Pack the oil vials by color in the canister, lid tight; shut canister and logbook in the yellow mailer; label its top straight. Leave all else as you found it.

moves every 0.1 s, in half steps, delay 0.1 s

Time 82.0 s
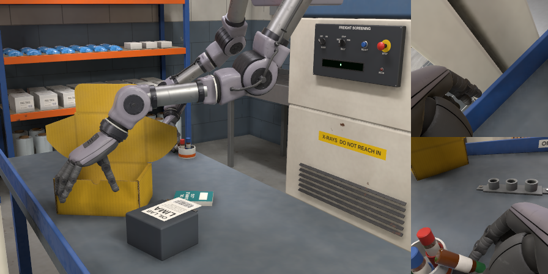C515 R472623671543575449419507442002t514533624i521557625m505543571r489540563l473538557e523528700 L435599505500600500594500535096t515512623i526395624m505394625r484394622l460398603e531539545

R498476504m500500497r500500497l500500498
R495472503
R497474502t504514496m500500497r500501497l500501498
R498484501
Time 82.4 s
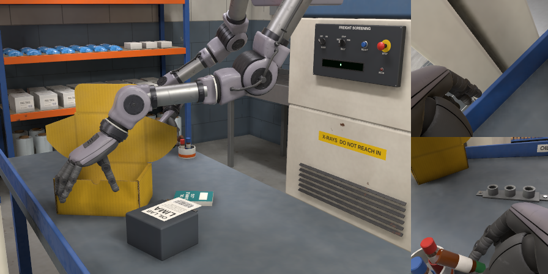C515 R471618671543575449419507442002t514533624i521557625m505543567r489540559l473538554e525525704 L435599505500600500594500535096t515512623i526395624m505394625r484394622l460398603e531539545

Rm500500497r500501498l500501498
hold
Rm500501498r500501499l500501498
R499496498502498499500
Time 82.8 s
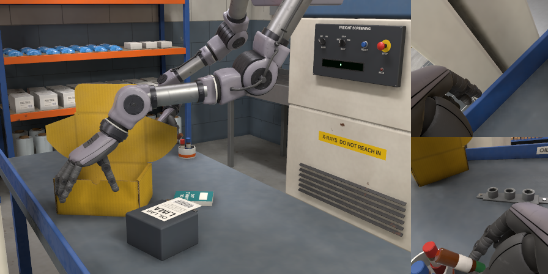C515 R471617672543575449419507442002t514533624i521558625m505544564r488541557l473539552e525523706 L435599505500600500594500535096t515512623i526395624m505394625r484394622l460398603e531539545

R502478492511490491500
R506460487521482482500
R511452481539480480500
R515454476551486486500
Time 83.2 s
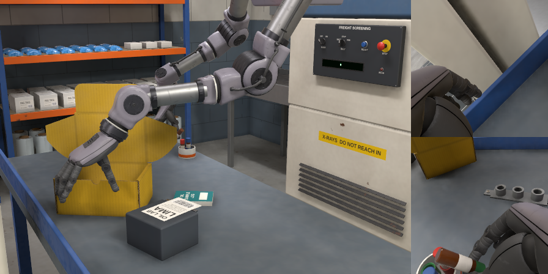C515 R472611670554575462426522436002t514533624i521558625m505544563r488542556l472539551e526521708 L435599505500600500594500535096t515512623i526395624m505394625r484394622l460398603e531539545

R513460472554498506500
R505462471552506526500
R498458471543514541500
R494452473532518551500
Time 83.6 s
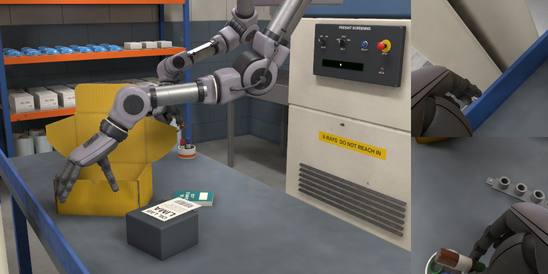C515 R474603666547588494423538449002t514533624i521558625m505544563r488542556l472539551e536518711 L435599505500600500594500535096t515512623i526395624m505394625r484394622l460398603e531539545

R496448483527518554500
R500444496527518557500
R507442507527516557500
R515442516531514552500
